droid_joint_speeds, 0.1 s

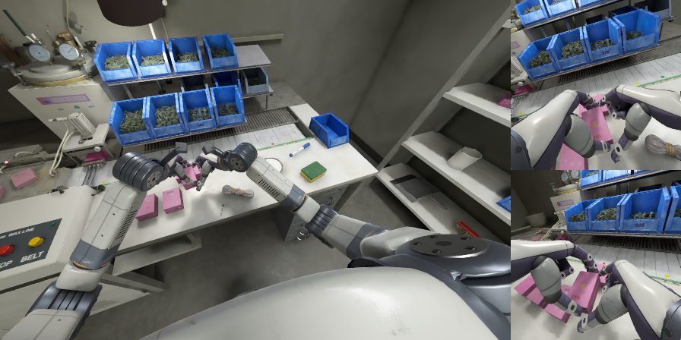R joints 30 13 -35 101 39 -61 49, 558 62 843, -11 71 -70, 99 14 0, 65, tips 15 -8 124, 15 101 125, 6 44 75, -10 40 66, -21 39 59. L joints 34 24 -36 116 23 -88 63, 556 79 862, 7 -37 -93, -98 -17 0, 67, tips 14 -6 125, 24 -88 125, 6 -89 125, -10 -43 56, -22 -42 51. Torso joints 622. Base. Camera 124 -24 1330, 62 -20 -76, -31 -95 0

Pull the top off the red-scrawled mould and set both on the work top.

[0.00, 0.00, 0.00, 0.00, 0.00, 0.00, 0.00, 0.38, 0.001, 0.051, -0.004, 0.000, -0.055, -0.002, 0.000, 0.000, 0.000, 0.000, 0.000, 0.000, 0.000, 0.000, 0.000, 0.00, 0.00, 0.00, 0.00, 0.00, 0.00, 0.00, 0.45, 0.000, 0.000, 0.000, 0.000, 0.000, 0.000, 0.000, 0.000, 0.000, 0.000, 0.000, 0.000, 0.000, 0.000, 0.000, 0.000, 0.000, 0.000, 0.00]
